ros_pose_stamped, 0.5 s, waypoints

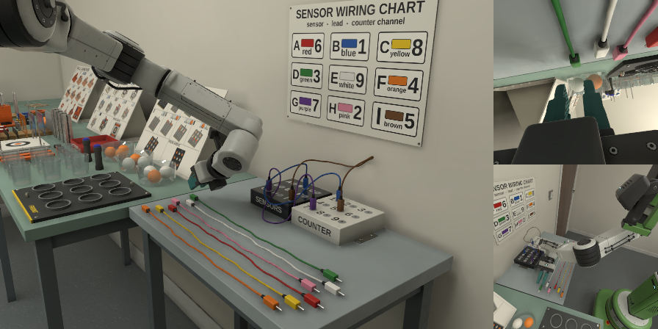R 746 312 51, -7 83 -55, -100 -9 0, 21. Base. Camera 289 -680 418, 50 82 -28, 85 -52 0
pose: {position: {x: 0.7459, y: 0.3124, z: 0.0507}, orientation: {x: -0.648, y: 0.595, z: 0.352, w: 0.321}}
gripper: {position: 0.0209}
base: {forward: 0.0000, left: 0.0000, turn_left: 0.000}

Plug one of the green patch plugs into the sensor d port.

pose: {position: {x: 0.7407, y: 0.3132, z: 0.0313}, orientation: {x: -0.648, y: 0.595, z: 0.352, w: 0.321}}
gripper: {position: 0.0179}
